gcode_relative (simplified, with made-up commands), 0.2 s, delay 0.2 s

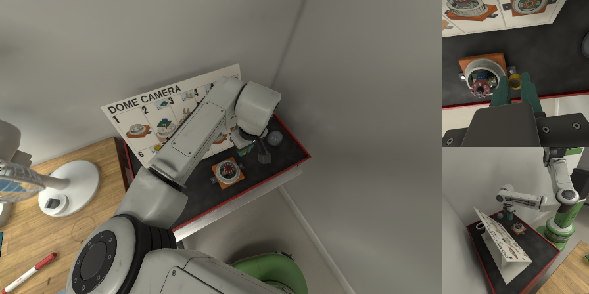R 699 64 106, 0 0 -100, 31 -95 0, 20. Base. Head -11 64. Camera 503 183 571, 43 -8 -90, -19 -98 0

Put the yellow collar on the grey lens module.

G91 G1 X-12.3 Y17.9 Z-5.6 A0.0 B0.0 C0.0 S14.7
